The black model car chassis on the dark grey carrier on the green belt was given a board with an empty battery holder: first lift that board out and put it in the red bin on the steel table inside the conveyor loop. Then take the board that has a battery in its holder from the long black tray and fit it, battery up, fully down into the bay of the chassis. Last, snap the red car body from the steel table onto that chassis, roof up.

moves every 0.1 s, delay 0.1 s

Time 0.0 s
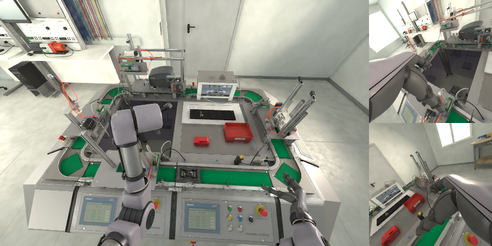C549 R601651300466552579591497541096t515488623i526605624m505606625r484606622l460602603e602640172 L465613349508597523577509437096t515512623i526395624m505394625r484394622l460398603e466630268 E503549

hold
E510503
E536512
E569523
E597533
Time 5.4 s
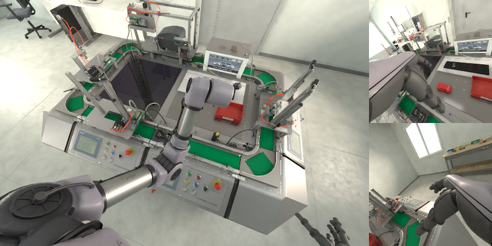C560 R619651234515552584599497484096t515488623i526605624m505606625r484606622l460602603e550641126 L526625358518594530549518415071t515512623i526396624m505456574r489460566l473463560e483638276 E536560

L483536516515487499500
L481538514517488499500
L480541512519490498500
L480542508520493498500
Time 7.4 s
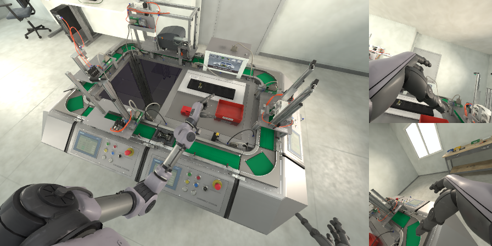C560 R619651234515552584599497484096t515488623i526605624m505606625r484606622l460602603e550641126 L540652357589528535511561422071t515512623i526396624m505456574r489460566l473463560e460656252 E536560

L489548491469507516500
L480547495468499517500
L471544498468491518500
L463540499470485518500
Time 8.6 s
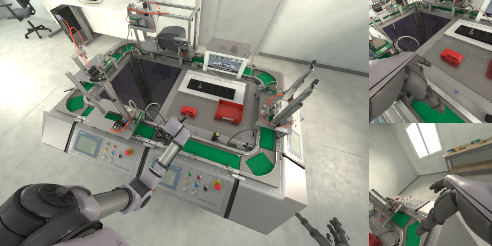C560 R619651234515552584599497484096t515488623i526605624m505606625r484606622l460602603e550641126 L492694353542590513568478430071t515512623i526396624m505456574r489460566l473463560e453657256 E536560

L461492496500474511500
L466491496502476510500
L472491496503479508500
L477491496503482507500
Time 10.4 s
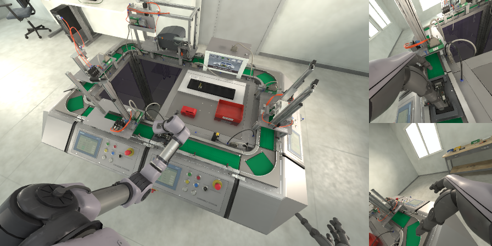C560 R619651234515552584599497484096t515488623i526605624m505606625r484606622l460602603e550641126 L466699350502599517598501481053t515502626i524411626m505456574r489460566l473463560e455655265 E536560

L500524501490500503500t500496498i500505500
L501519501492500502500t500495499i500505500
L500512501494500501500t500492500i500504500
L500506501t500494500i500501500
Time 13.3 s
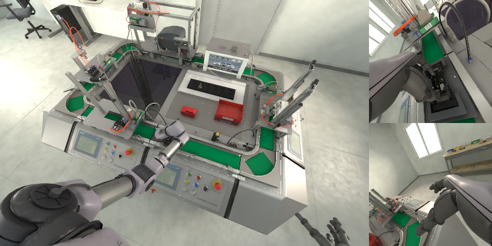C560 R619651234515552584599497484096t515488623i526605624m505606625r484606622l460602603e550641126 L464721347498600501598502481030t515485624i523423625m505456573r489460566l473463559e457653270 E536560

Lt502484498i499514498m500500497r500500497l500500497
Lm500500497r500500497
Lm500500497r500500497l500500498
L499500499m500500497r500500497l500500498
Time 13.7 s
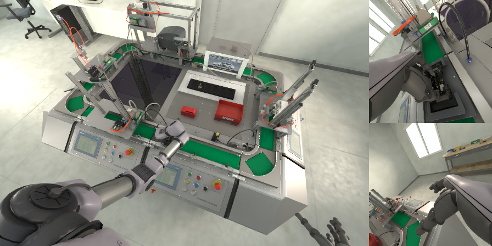C560 R619651234515552584599497484096t515488623i526605624m505606625r484606622l460602603e550641126 L464721347498600501598502482029t514484624i523424626m505456570r489460562l473463556e457653270 E536560

L499498499
L499493499m500500497r500499497l500499498
L500488500
L500482500m500500497r500499498l500499498
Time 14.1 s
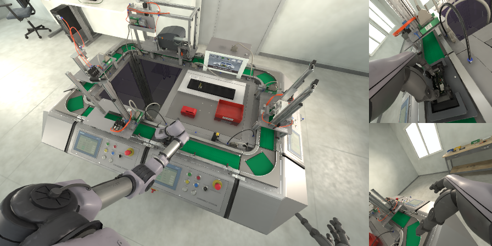C560 R619651234515552584599497484096t515488623i526605624m505606625r484606622l460602603e550641126 L464719347498600501598502481029t514484624i523424626m505456567r489460559l473462554e457653269 E536560

L500478500
L501475500500501500500i499514497m500499498r500499499l500499499
L502476501501503500500
L507481502504509501500
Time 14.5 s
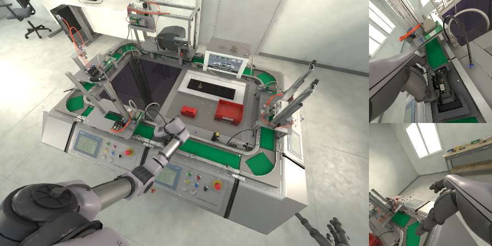C560 R619651234515552584599497484096t515488623i526605624m505606625r484606622l460602603e550641126 L464709347498600501598502480029t514484624i523424626m505455563r488458557l473461552e456654267 E536560

L511488502506514503500r500499499l500499499
L514494502507517503500
L514496503508518503500
L513497503509518502500
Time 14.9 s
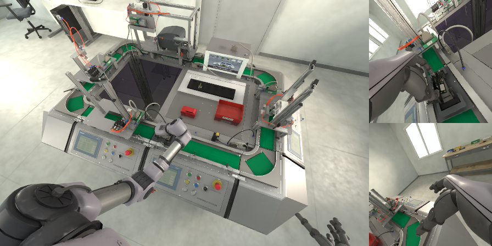C560 R619651234515552584599497484096t515488623i526605624m505606625r484606622l460602603e550641126 L469705348496599510592508461029t514484624i523424625m505455563r488457556l472460551e456656260 E536560

L513497502509518502500
L513497502508519502500
L513497503508518503500
L513496503509518503500
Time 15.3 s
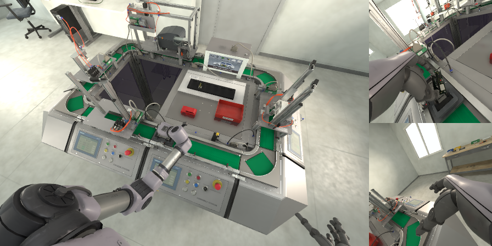C560 R619651234515552584599497484096t515488623i526605624m505606625r484606622l460602603e550641126 L473703349497598521580515442029t514484624i523424625m505455563r488457556l472460551e455657253 E536560

L513496503509518502500
L513497503508518502500
L512497503508519502500
L512497503508519502500
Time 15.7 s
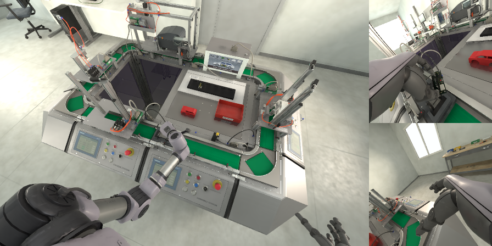C560 R619651234515552584599497484096t515488623i526605624m505606625r484606622l460602603e550641126 L480701352500594534559528424029t514484624i523424625m505455563r488457556l472460551e452659246 E536560

L512497503508519502500
L513496504506518503500
L513496504504519504500t504484498
L513496505500519505500
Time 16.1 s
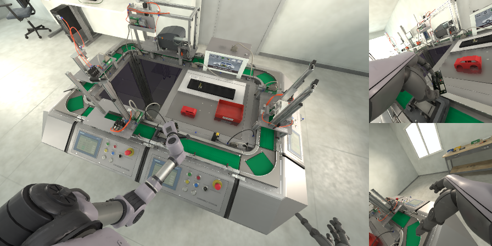C560 R619651234515552584599497484096t515488623i526605624m505606625r484606622l460602603e550641126 L485700353506591542539536415029t514484624i523424625m505455563r488457556l472460551e448659243 E536560

L513496505498519506500
L513494506497518507500
L513495505496518507500
L513495505496518507500
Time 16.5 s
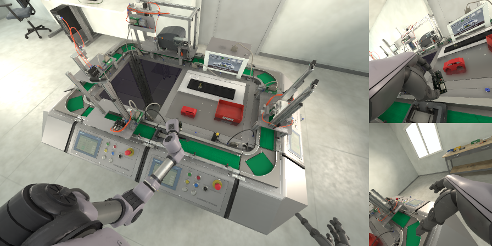C560 R619651234515552584599497484096t515488623i526605624m505606625r484606622l460602603e550641126 L491698355509592537508536407029t515483625i523423625m505455563r488457556l472460551e447659245 E536560

L513496506496518508500
L513496505495518508500t502485497
L513495505495518508500
L514495505496518508500
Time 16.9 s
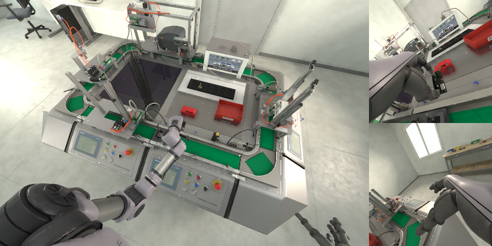C560 R619651234515552584599497484096t515488623i526605624m505606625r484606622l460602603e550641126 L496697357507595530483531406029t515483625i523423625m505455563r488457556l472460551e449659249 E536560

L513496505496518508500
L513496506495518508500
L513495506495518508500
L513496505496516507500
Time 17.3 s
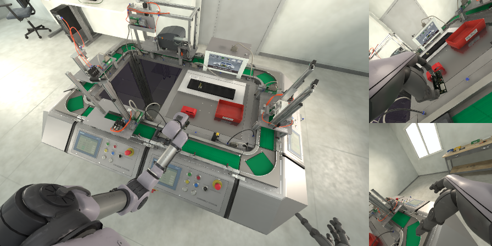C560 R619651234515552584599497484096t515488623i526605624m505606625r484606622l460602603e550641126 L502695359503598521453520414029t515483624i523423625m505455563r488457556l472460551e452657258 E536560

L512496504496515506500
L509497503497513505500
L507497503498509504500
L504499501498505502500
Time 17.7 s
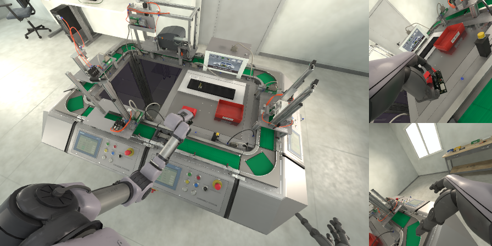C560 R619651234515551584599497484096t515488623i526605624m505606625r484606622l460602603e550641126 L506694360498599517435512425029t515483624i523423625m505455563r488457556l472460551e455655264 E536560

L503499501499503501500t501485498
hold
hold
hold
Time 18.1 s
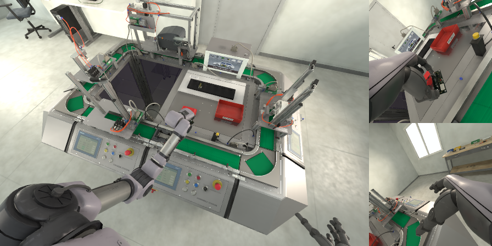C560 R619651234515552584599497484096t515488623i526605624m505606625r484606622l460602603e550641126 L507693361497599516432510427029t514483624i523423625m505455563r488457556l472460551e455655265 E536560

B502502498
B507507492
B514514482
B523521473
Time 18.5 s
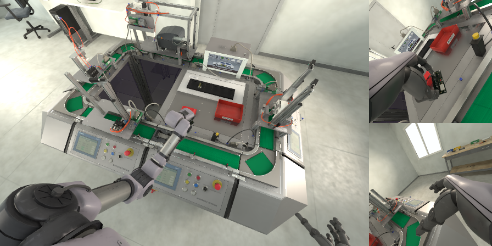C560 R619651234515552584599497484096t515488623i526605624m505606625r484606622l460602603e549641127 L508694361497599516432510427029t514483624i523424625m505455563r488457556l472460551e456655266 E536560

B531528464
B538533456
B543537449
L500500500 B548541444
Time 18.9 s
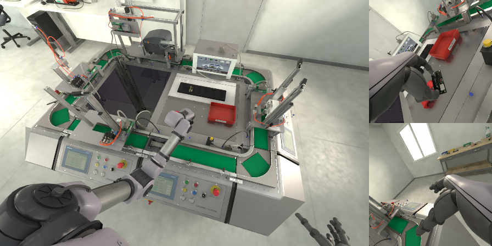C560 R619647235518552584598497481096t515488623i526605624m505606625r484606622l460602603e545636131 L512688365498599516430510429029t514483624i523424625m505455563r488457556l472460551e458650275 E536560

B552544440
B553545439
B554545438
B553545439
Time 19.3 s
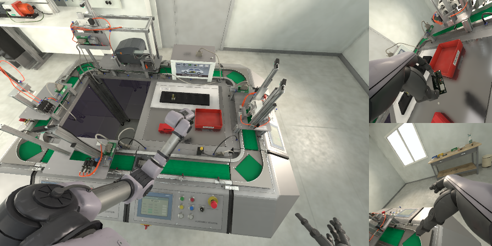C560 R614649234520552583598497478096t515488623i526605624m505606625r484606622l460602603e537639133 L510691367498599516428509431029t514483624i523424625m505455563r488457556l472460551e454652279 E536560

B550543442
B547540445
B541535452
B535530459
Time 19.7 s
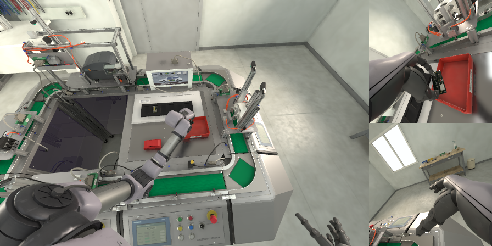C560 R622645234516551584599498483096t515488623i526605624m505606625r484606622l460602603e552634126 L512687361497599516432510428029t514483624i523424625m505455563r488457556l472460551e460648266 E536560

B528525467
Lt504485498 B520519476
B512511485
B505504494
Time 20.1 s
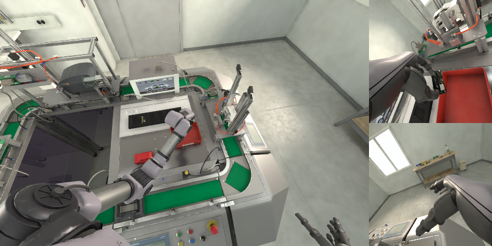C559 R615646236516551584599497483096t515488623i526605624m505606625r484606622l460602603e544636128 L504688363497599516432510428029t514484624i523424625m505455563r488457556l472460551e452649268 E536560

hold
hold
hold
hold
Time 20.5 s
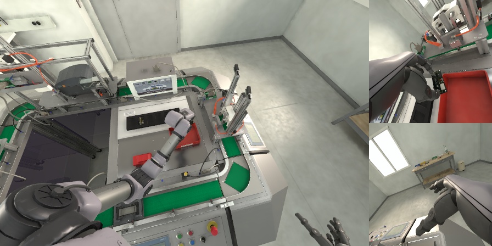C560 R619647235514552584599497485096t515488623i526605624m505606625r484606622l460602603e550636127 L506689361497599516433510426029t515484624i523423625m505455563r488457556l472460551e455650265 E536560

hold
L501509496
L502519491500501500500t501485498
L503532485500502500500
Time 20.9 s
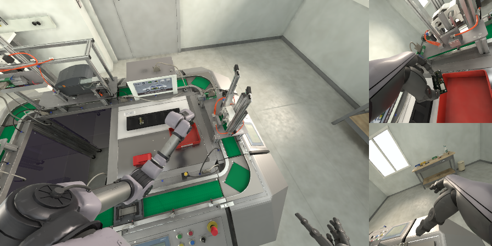C560 R619647235514551585599497485096t515488623i526605624m505606625r484606622l460602603e550637127 L507691360497599516433510427029t515484624i523423625m505455563r488457556l472460551e455650264 E536560

L503537485500502500500
L502540487
L501537492
L501534496
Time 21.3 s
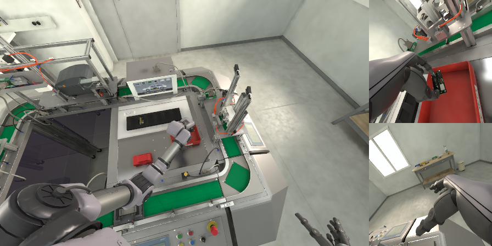C560 R619647235514552584599497485096t515488623i526605624m505606625r484606622l460602603e550636127 L508708354497599515431509428029t514484624i523424625m505455563r488457556l472460551e455651259 E536560

L500531499
L500524500
L499517501
L500512500
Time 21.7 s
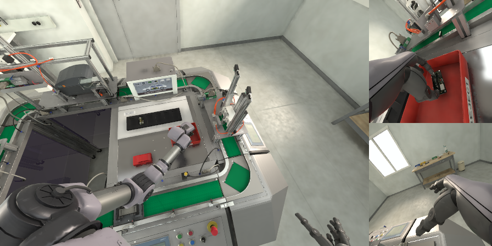C560 R619647235514552584599497485096t515488623i526605624m505606625r484606622l460602603e550637127 L508719354497599515431509428029t514484624i523424625m505455563r488457556l472460551e456651261 E536560

L500508500
hold
L500501500
hold
